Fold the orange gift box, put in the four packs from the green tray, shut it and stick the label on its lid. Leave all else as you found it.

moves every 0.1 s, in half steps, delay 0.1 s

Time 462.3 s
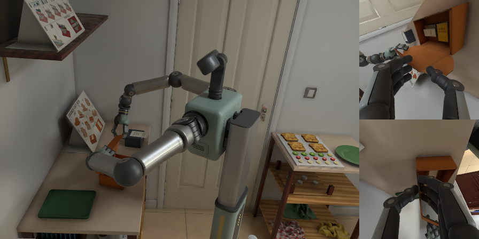C526 R427739660490586451598500481000t500492645i523506646m500507647r477508646e509652696 L420726585504554584443570457030t500525645i523477646m500477647r477477646e466660470

L484498495454542548500e447492546
L485500497455542547500
L482498496456544548500
L482502499458546547500
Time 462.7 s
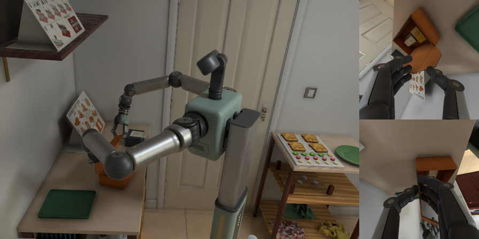C526 R427739660490586451598500481000t500492645i523506646m500507647r477508646e509652696 L416727583503580560412530464030t500525645i523477646m500477647r477477646e455658480

L477506503467552540500
L467510510479562529500
L470510510487554515500
L486506505495528506500
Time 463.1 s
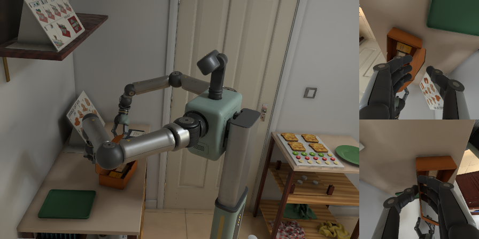C526 R427739660490586451598500481000t500492645i523506646m500507647r477508646e509652696 L409728584502591542400502501030t500525645i523477646m500477647r477477646e446656492

hold
hold
L506496501
hold
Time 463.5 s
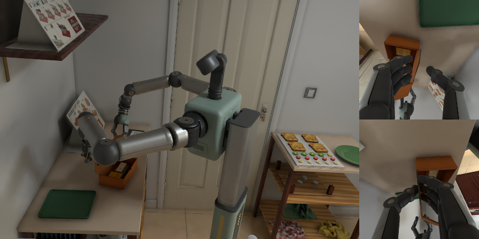C526 R427739660490586451598500481000t500492645i523506646m500507647r477508646e509651696 L409729584503591541400500507030t500525645i523477646m500477647r477477646e446656492

hold
L501500504
hold
hold
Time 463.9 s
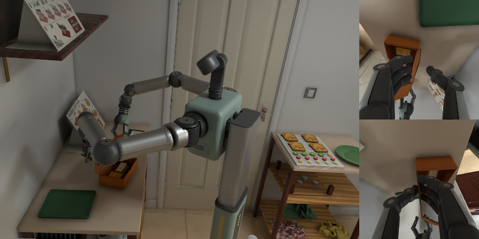C526 R427739660490586451598500481000t500492645i523506646m500507647r477508646e509652696 L408729584503591541400500507030t500525645i523477646m500477647r477477646e445656492

hold
L504518509t500497500i500503500m500503500r500503500
L505538519t500495498m500503499
L507548525t500499500i500501500m500501500r500501500
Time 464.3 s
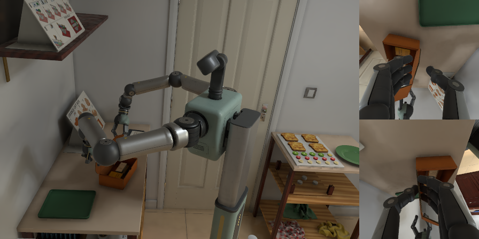C526 R428739660490586451598500481000t500492645i523506646m500507647r477508646e509652696 L409733586503591541400500507026t500523645i523479646m500479646r477479646e444658494

L505542524t500497500i500501500m500501500r500501500
L507526512t500491498i500505499m500505499r500505499
L505506504t500500501i500501500m500500501r500501500
Lm500500501
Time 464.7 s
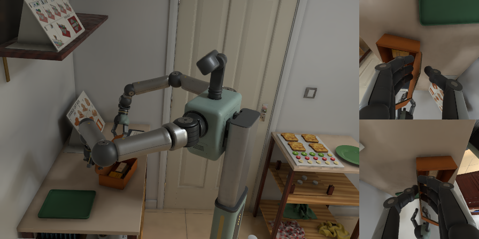C526 R427740660490586450598500481000t500492645i523506646m500507647r477507646e509652696 L409740589503591541400500507020t500519644i523481646m500481646r477481646e443660496

Lt500502502i500500501m500500501r500500501
Lt500496501i500504501m500505500r500504501
Lt500495500i500505500m500506499
Lt500494500i500506500m500506500r500506500
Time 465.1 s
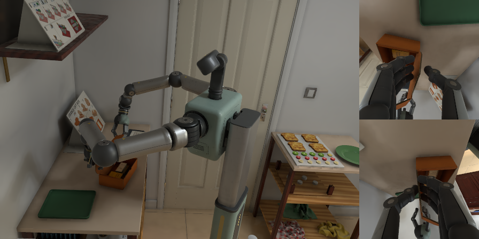C526 R427739660490586451598500481000t500492645i523506646m500507647r477508646e509652696 L409740589503591541400500507016t500518645i523484647m500484647r477483647e443661496

Rt500519490i500485492 Lt500494500i500506500m500505500r500506500
Lt500494500i500506500m500505500r500507499
Lt500494500i500506500m500506500r500501500
Lt500494500i500506500m500506500r500500499
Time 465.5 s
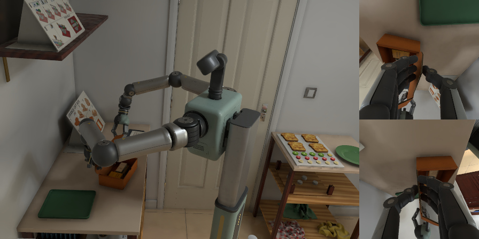C526 R427739660490586451598500481000t500492645i523506646m500506647r477507646e509652696 L409740589503591541400500507006t500513645i523489647m500489647r477488647e443661496

Lt500499500i500506500m500505500
Lt500496498i500502499m500502499r500505498
Lt500488494i500505497m500506497r500509497
Lt500480489i500508495m500510495r500513496
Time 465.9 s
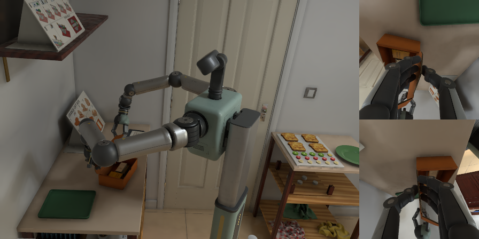C526 R427739660490586451598500480000t500492645i523506646m500506647r477507646e509652696 L409740589503591541400500507001t500510645i523495647m500492647r477488647e443661496

Lt500478487i500509495m500512494r500513495
Lt500479488i500509495m500512494
hold
hold
Lt500480489
hold
L502496499
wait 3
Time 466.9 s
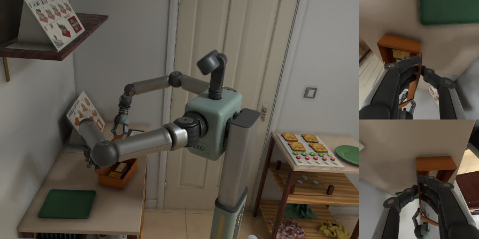C526 R427739660490586450598500481000t500492645i523506646m500506647r477507646e509652696 L409739589503591541400500507000t500508644i523495645m500493646r477490646e443661496

R510500500496510501500 L509498498506492501500
R516500498491522502500 L514498499513482500500
R520500497488528504500 L517498499516478501500
R520498497489528506500 L518498501517478499500
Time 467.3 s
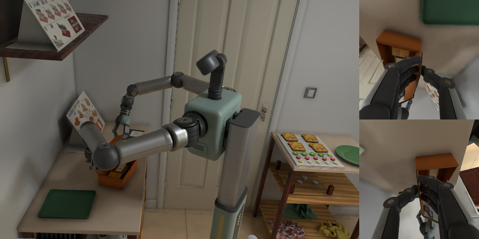C526 R429740659482584448595500468000t500492645i523505645m500506647r477508646e515655704 L410740589498588547400500497000t500508644i523496645m500493646r477489647e447662490

R516500495489526506500 L518500504518480501500
R514502492488526507500i500487493m500487494r500487493 L518500504517480502500i500507498r500514494
R514502489488526507500 L520500507517478502500
R516500485488526507500 L522500509518478504500
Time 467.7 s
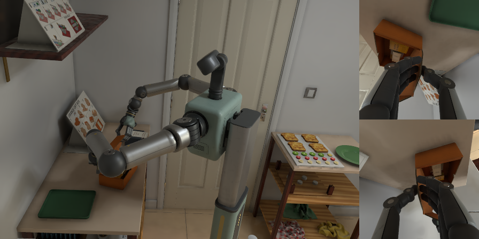C526 R432740659469579447586500449000t500491645i523504644m500506647r477509647e526662713 L413740589489582556402500481000t500508644i523496645m500493646r477489647e453663483

R517500482486526508500i500489495r500486493 L523498510518480504500
R515500481486526511500 L522498513518480504500
R514500479486524511500 L522498516519480505500i500509496r500511495
R512500476488524511500 L521498517519480505500
